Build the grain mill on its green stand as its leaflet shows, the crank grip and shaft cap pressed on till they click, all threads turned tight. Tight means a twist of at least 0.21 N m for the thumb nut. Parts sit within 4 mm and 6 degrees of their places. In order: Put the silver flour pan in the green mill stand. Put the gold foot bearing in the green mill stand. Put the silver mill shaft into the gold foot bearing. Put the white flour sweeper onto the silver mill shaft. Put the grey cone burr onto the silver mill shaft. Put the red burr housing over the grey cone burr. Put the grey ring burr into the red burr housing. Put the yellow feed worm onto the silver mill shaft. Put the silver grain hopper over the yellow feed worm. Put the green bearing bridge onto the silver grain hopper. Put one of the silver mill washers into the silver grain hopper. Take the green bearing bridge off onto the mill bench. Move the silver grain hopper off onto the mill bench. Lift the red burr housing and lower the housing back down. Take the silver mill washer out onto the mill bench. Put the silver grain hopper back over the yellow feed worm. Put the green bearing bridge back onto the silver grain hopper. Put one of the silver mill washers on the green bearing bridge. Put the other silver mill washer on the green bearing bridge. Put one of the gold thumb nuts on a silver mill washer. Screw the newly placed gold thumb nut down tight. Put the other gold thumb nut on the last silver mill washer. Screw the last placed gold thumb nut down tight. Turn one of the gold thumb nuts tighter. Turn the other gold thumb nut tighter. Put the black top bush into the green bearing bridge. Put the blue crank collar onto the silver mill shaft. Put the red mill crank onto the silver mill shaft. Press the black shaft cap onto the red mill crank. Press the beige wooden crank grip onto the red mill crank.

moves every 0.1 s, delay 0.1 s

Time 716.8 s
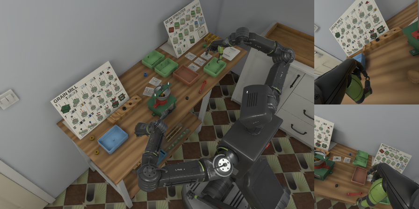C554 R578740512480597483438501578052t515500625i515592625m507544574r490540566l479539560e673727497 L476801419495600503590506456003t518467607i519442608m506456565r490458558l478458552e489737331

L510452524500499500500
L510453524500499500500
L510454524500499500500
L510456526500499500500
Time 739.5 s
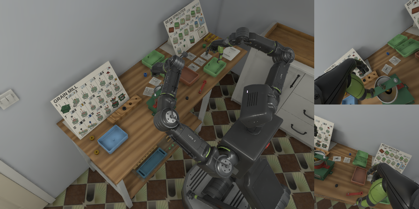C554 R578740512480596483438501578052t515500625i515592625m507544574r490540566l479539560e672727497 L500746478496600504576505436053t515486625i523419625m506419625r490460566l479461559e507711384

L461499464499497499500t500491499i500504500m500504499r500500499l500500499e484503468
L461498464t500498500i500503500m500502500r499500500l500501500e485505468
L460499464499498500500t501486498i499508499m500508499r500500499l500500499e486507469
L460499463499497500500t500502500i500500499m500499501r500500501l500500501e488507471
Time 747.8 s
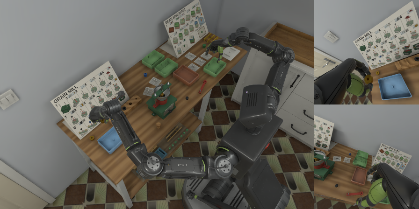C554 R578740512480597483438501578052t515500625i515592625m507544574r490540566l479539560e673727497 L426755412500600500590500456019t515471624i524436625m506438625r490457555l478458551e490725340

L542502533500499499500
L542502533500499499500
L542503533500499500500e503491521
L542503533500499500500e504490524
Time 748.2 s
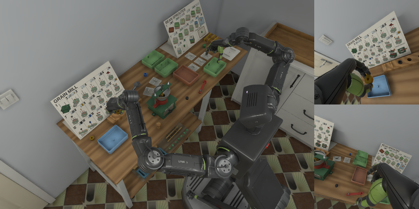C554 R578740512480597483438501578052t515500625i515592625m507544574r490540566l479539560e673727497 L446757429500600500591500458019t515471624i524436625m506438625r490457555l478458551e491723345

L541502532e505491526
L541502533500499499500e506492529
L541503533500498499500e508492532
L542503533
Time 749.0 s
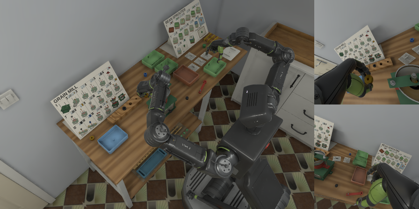C554 R578740512480596483438501578052t515500625i515592625m507544574r490540566l479539560e673728497 L483761459501600499592499461019t515471624i524436625m506438625r490457555l478458551e498717372

L522505516
L512506508
L504503502
hold
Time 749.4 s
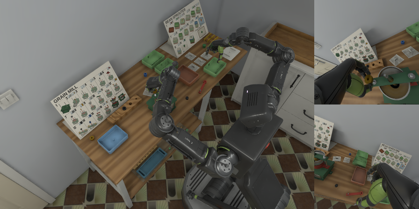C554 R578740513480596483438501578052t515500625i515592625m507544574r490540566l479539560e673727497 L493763467500600500593500462019t515471624i524436625m506438625r490457555l478458551e502716381

hold
hold
hold
hold
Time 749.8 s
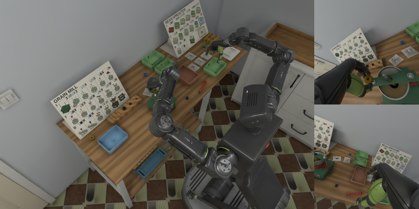C554 R578740512480596483438501578052t515500625i515592625m507544574r490540566l479539560e673727497 L493764467501600500593499462019t515471624i524436625m506438625r490457555l478458551e502716381

L500499498
L500499497
hold
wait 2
L499501498
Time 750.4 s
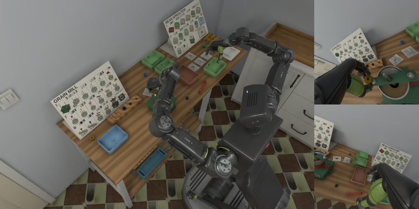C554 R578740512480596483438501578052t515500625i515592625m507544574r490540566l479539560e673727497 L493764467501600500593499462019t515471624i524436625m506438625r490457555l478458551e502716381

L499502498
L499503497
L499503497501500501500
hold
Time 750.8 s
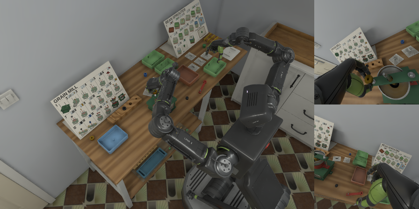C554 R578740512480596483438501578052t515500625i515592625m507544574r490540566l479539560e673727497 L493765466501600500593500462019t515471624i524436625m506438625r490457555l478458551e501717380

hold
hold
L501499499
L501501499
L500502498
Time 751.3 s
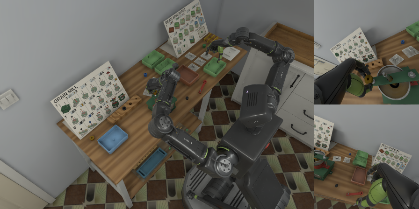C554 R578740512480596483438501578052t515500625i515592625m507544574r490540566l479539560e673727497 L493766467500600501593500462019t515471624i524436625m506438625r490457555l478458551e501717380

L500503498
L500504498
L500505499
L500505499
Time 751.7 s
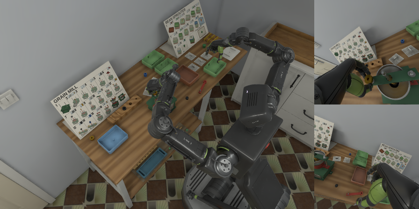C554 R578740512480596483438501578052t515500625i515592625m507544574r490540566l479539560e673727497 L493767466500600501593501462019t515471624i524436625m506438625r490457555l478458551e500718380

L501504498
L500502498
hold
hold
Lt501490498i499505499m500504499
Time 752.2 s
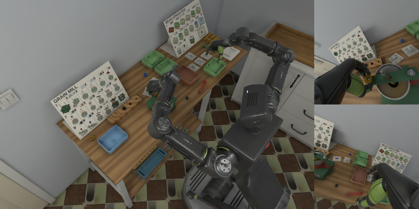C554 R578740512480596483438501578052t515500625i515592625m507544574r490540566l479539560e673727497 L493769466500600501593501462019t515472624i524436625m506439625r490457555l478458551e500719380

Lt500501500i500501500m500501500
Lt500502500i500498500m500498500
Lt500504500i500496500m500496500
Lt500504500i500494500m500491500r500501502l500501501
Lt500504500i500496500r500504504l501503503
Lt500501500r500501505l500501504
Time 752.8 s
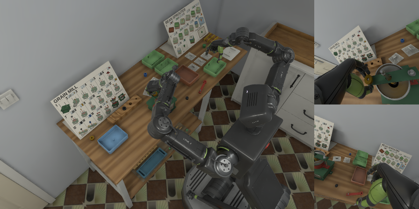C554 R578740512480596483438501578052t515500625i515592625m507544574r490540566l479539560e673727497 L493770466500600501593500462029t515476624i524431625m506434626r490457556l478458551e500719380

Lr500501503l500501503
Lr500499505l500499504
Ll501501504
Ll501501504
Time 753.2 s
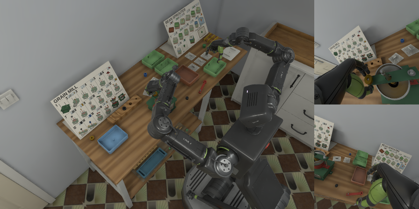C554 R578740512480596483438501578052t515500625i515592625m507544574r490540566l479539560e673727497 L493770466500600501593500462033t515477624i524430625m506429626r490459563l478460557e500719380

Lr500500502
hold
L499499503r500501501
L496498512499500499500r500501501
L493498510
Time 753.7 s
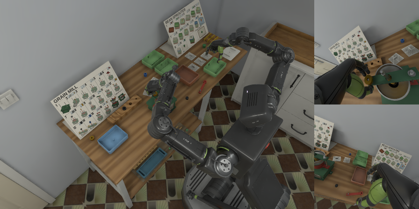C554 R578740512480596483438501578052t515500625i515592625m507544574r490540566l479539560e673727497 L492769467500600501593500462033t515477624i524430625m506429626r490459565l479461560e500719381

L490499497
L490499484t500496500e494497485
L492499477t497493499
L499500477t495491499
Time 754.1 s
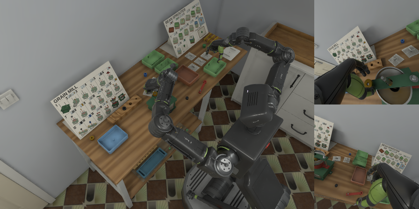C554 R578741513480596483438501578052t515500625i515592625m507544574r490540566l479539560e673727497 L490769468501600500592499462040t519484625i524430625m506429626r490460566l479461560e500719381

L511500483t496490499
L519499496t499498500
L519498510t501502500
L515498519
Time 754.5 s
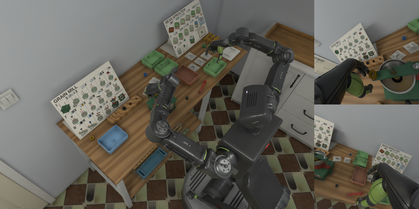C554 R578740512480597483438501578052t515500625i515592625m507544574r490540566l479539560e672727497 L493769461501600500593499462030t514474624i524429625m506429626r490460566l479461560e499718376

L511499524
L500500520i500506499m501502499
L487500509m501506498e502502506
L479499496i499500500
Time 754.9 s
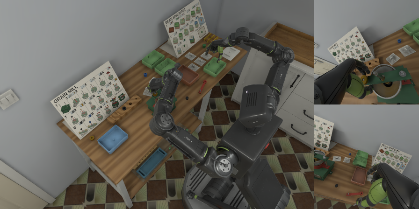C554 R578740513480596483438501578052t515500625i515592625m507544574r490540566l479539560e673728497 L496769471501600499593499462034t515477624i524429625m506427626r490460566l479461560e503719385

L481498486i500499500m500501500
L488499481m500499500
L492500478t495496500m500499501
L500500479t493492499
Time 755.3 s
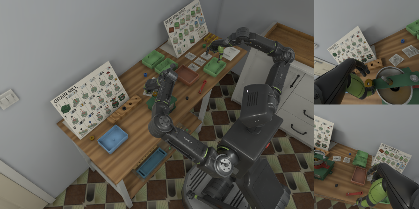C554 R578740512480596483438501578052t515500625i515592625m507544574r490540566l479539560e673727497 L490769468501600500592499462039t520484625i524429625m506430625r490460566l479461560e500719381

L511499484t495492499
L519499496t499498500
L519499509t501501500e509496514
L515499519e512497521
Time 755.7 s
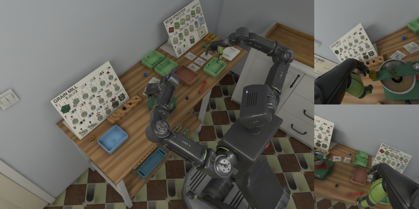C554 R578740512480597483438501578052t515500625i515592625m507544574r490540566l479539560e673727497 L492769461501600500593499462032t513476624i524429625m506429626r490460566l479461560e498718376

L511499525t501501500i500505500
L501499521i500507500
L487500509i500502500m500505498
L479499496
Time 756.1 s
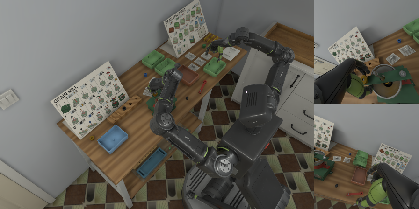C554 R578740513480596483438501578052t515500625i515592625m507544574r490540566l479539560e673727497 L496769471501600499593499462034t514477624i524429625m506427626r490460566l479461560e503718385

L481499486i500499500
L488499481
L492499478
L500500479t494492499m500499501
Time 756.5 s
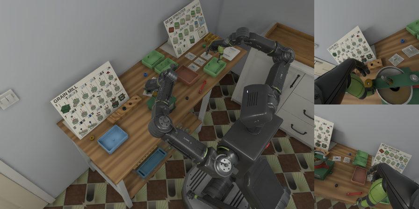C554 R578740512480596483438501578052t515500625i515592625m507544574r490540566l479539560e673727497 L490769467501600500592499462039t519484625i524429625m506430625r490460566l479461560e500720381

L512500485t497493499e499494490
L519499496t500498500e504493502
L519498509t501501500e508496514
L514498519
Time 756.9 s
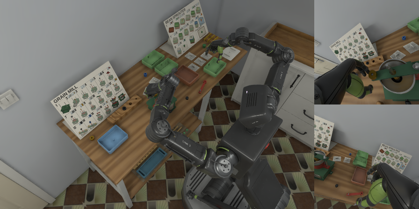C554 R578740512480597483438501578052t515500625i515592625m507544574r490540566l479539560e672727497 L493770461501600500593499462032t514476624i524429625m506429626r490460566l479461560e499718376

L510499525i500505499
L501499520i500507499m501502499
L488499509i500502500
L479499496
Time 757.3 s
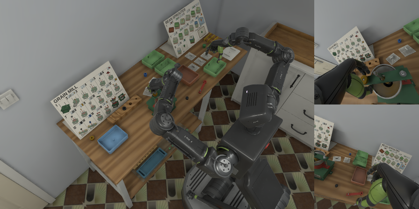C554 R578740512480597483438501578052t515500625i515592625m507544574r490540566l479539560e673728497 L496770470501600500593499462035t515477624i524429625m506425626r490460566l479461560e503718385

L481499487i500499500
L488500482
L492500478t495495499
L500500479t494492499e495495484
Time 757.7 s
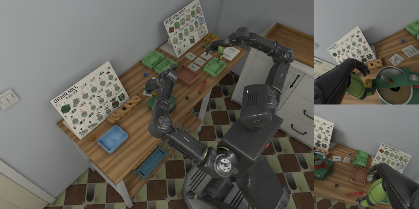C554 R578740512480596483438501578052t515500625i515592625m507544574r490540566l479539560e673727497 L490770467501600500592499462040t519484625i524429625m507429625r490460566l479461560e500720381

L511499485t497493499
L520499496t500499500
L520499509
L514499519t501501500
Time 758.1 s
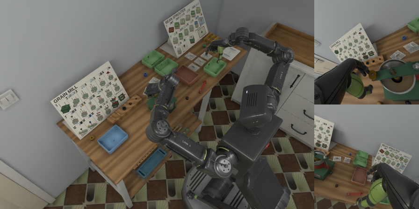C554 R578740512480597483438501578052t515500625i515592625m507544574r490540566l479539560e672727497 L493770462501600500593499462032t514476624i524429625m507429625r490460566l479461560e499718376

L510499525
L501499520i500507499m500502500
L488499509i500502500m500505499
L479499496
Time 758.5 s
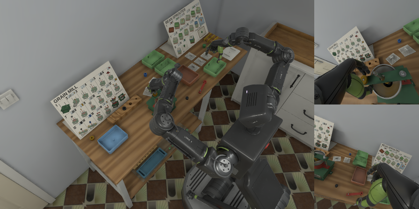C554 R578740513480596483438501578052t515500625i515592625m507544574r490540566l479539560e673728497 L496770471501600499593499462034t514477624i524429625m507428625r490460566l479461560e503719385

L481499486i500499500m500501500e493499487
L488500481m500499500
L492500478m500499500
L499500480t495492499
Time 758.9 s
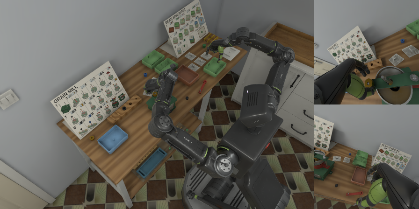C554 R578740512480596483438501578052t515500625i515592625m507544574r490540566l479539560e673727497 L490770467501600500592499462039t519484625i524429625m506430625r490460566l479461560e500719381

L511499485t497493500
L520499496t500498500
L520499509t501501500
L515499519
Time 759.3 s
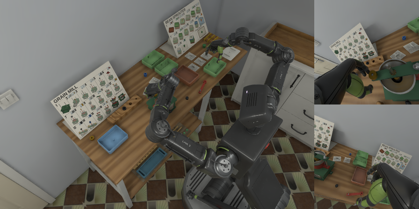C554 R578740512480597483438501578052t515500625i515592625m507544574r490540566l479539560e672727497 L493770462501600500593499462032t514476624i524429625m506429625r490460566l479461560e498718376

L510499525i500505500
L500499520i499507500m500502500e509502518
L487500509i500502500m500505499e503502506
L480499496
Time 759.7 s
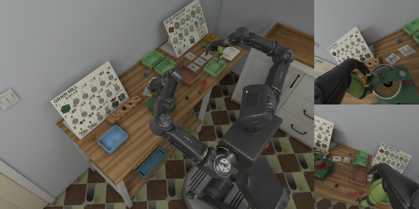C554 R578740512480597483438501578052t515500625i515592625m507544574r490540566l479539560e673728497 L496770470501600500593499462035t515477624i524429625m506426626r490460566l479461560e503719385

L482499486i500499500
L488499481
L492499478t495496500
L499500480t494492500
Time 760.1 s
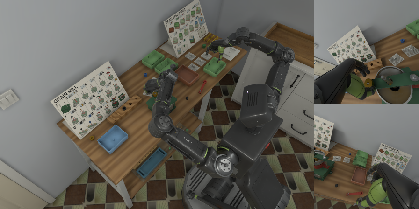C554 R578740512480596483438501578052t515500625i515592625m507544574r490540566l479539560e673727497 L490770467501600500592499462039t520484625i524430626m506430625r490460566l479461560e500719381

L511500485
L520499496t500499500
L520498509
L514499519e511497521
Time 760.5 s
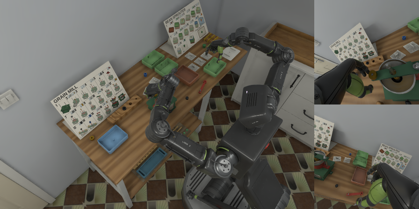C554 R578740512480597483438501578052t515500625i515592625m507544574r490540566l479539560e672728497 L493770462501600500593499462032t514476625i524429626m506430625r490460566l479461560e498719376

L510499525m500499500
L503499516i500507499m501501500
L492500497i500502500m501505500
L487499486m500504500
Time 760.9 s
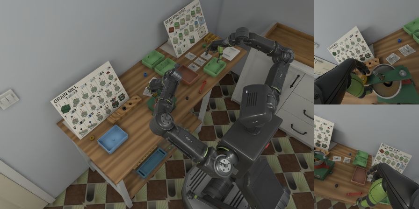C554 R578741513480596483438501578052t515500625i515592625m507544574r490540566l479539560e673727497 L496770470501600499593499462034t515477625i524429626m506426626r490460566l479461560e502718384

L491499489i500499500m500503499
Lm500500499
Lm500499500
hold
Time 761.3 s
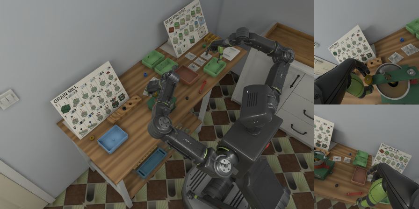C554 R578740512480597483438501578052t515500625i515592625m507544574r490540566l479539560e673727497 L493770466501600500593499462032t515477625i524430626m506431625r490460566l479461560e500719381

hold
L497499507
L494499513
L492500504
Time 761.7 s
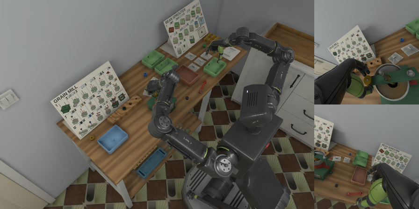C554 R578740512480596483438501578052t515500625i515592625m507544574r490540566l479539560e673727497 L492770468501600500593499462033t514477625i524429625m506429625r490460566l479461560e501719382

L490499490
L491499481t500494499
L494499477t498492499
L504499480t497490498e497494486
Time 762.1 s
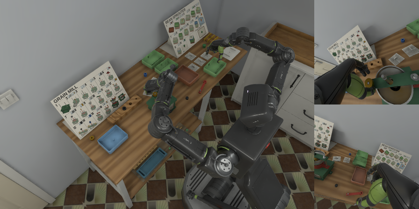C554 R578740513480596483438501578052t515500625i515592625m507544574r490540566l479539560e673727497 L490770467501600500592499462039t518483625i524429625m506429625r490460566l479461560e499720380

L516499488
L521499502t499500500
L518498515t500503501
L512499523
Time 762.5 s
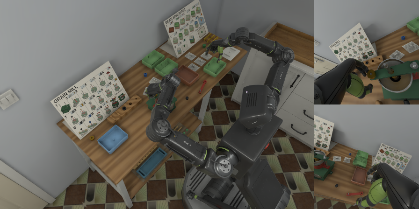C554 R578740512480597483438501578052t515500625i515592625m507544574r490540566l479539560e672728497 L494770462500600500593500463031t515474624i523426626m506429625r490460566l479461560e499718377

L506500524i500507499
L495499515
L482499502i500501500m500504499
L479499490m500501500
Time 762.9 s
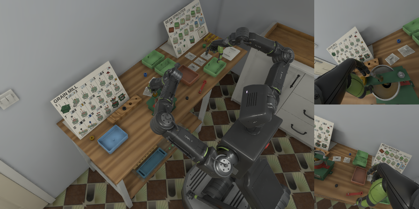C554 R578740513480596483438501578052t515500625i515592625m507544574r490540566l479539560e673728497 L496770472501600499593499462033t515477625i523430625m506428626r490460566l479461560e503719386

L484500483i500499500e492498485
L491500480
L495500478t494495499
L505500482t494492499
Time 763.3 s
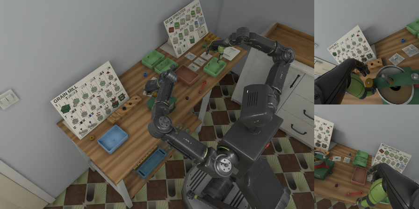C554 R578740512480596483438501578052t515500625i515592625m507544574r490540566l479539560e673727497 L490770467501600500592499462039t519483625i523429625m506429626r490460566l479461560e500719380

L516499489t498496499
L520498503t500499500
L518498515t501501500
L513499523t501501500
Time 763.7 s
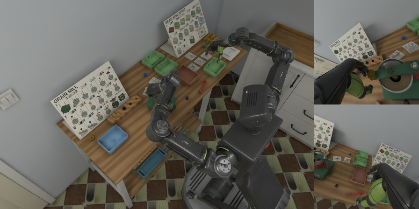C554 R578740512480597483438501578052t515500625i515592625m507544574r490540566l479539560e673727497 L494770462500600500593500463033t514476624i523427626m506429626r490460566l479461560e499718377

L506500524i501507499
L494500515
L482499502i500501500m500504498e499502500
L479499490m500501499e495499490
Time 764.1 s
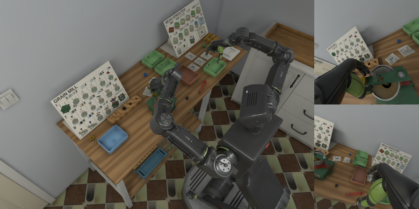C554 R578740513480596483438501578052t515500625i515592625m507544574r490540566l479539560e673727497 L496771471501600499593499462033t515477624i524429625m506428626r490460566l479461560e502720386

L485499484
L491499480
L495500477
L505500481t494492499
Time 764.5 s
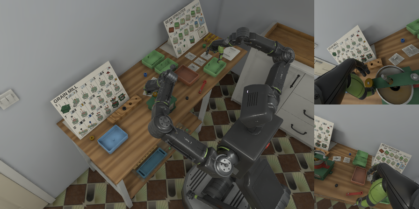C554 R578740512480596483438501578052t515500625i515592625m507544574r490540566l479539560e673727497 L490771467501600500592499462038t519483625i524430625m506430625r490460566l479461560e500719380

L516499489t498496499
L520498503t500499500
L517499515
L513499523
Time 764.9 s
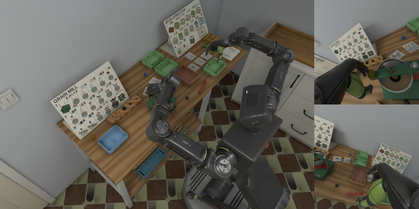C554 R578740512480597483438501578052t515500625i515592625m507544574r490540566l479539560e672728497 L494771462500600500593500463033t514476624i523427626m506430625r490460566l479461560e499718377

L507499524t501501500
L495500515i500504499
L482500503i500501500
L479499491i500499500e494501491
